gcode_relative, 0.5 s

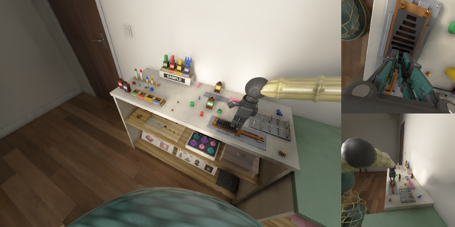R 633 -261 57, 1 0 -100, 94 -33 1, 11. Base. Head 10 45. Camera 130 13 592, 69 12 -71, 17 -99 0

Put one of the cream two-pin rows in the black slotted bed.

G91 G1 X1.3 Y-0.3 Z-5.7 A0.0 B0.0 C0.0 S1.9
